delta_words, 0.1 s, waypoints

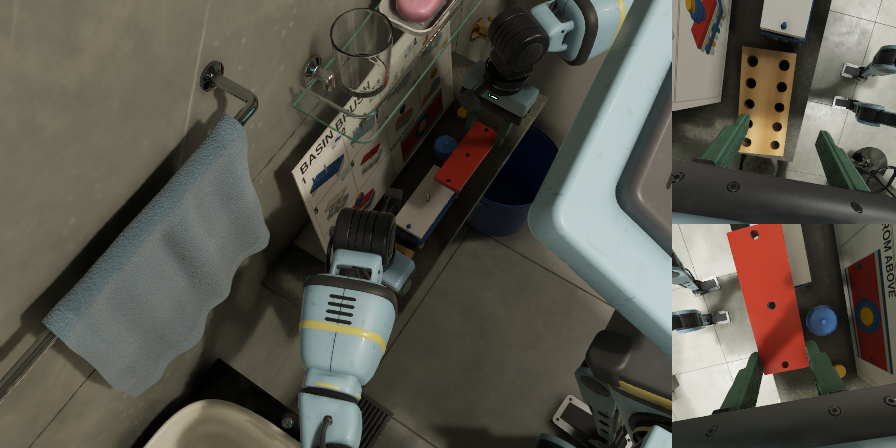R 195 1016 666, -12 99 -13, -81 -2 59, 47. L 8 1009 403, 10 98 14, 81 0 -59, 74. Base. Camera 1101, -6 90 44, 100 6 0

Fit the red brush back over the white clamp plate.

R left 54 near 43 tipnear 1 close 10 L away 1 tipaway 0 B500500500
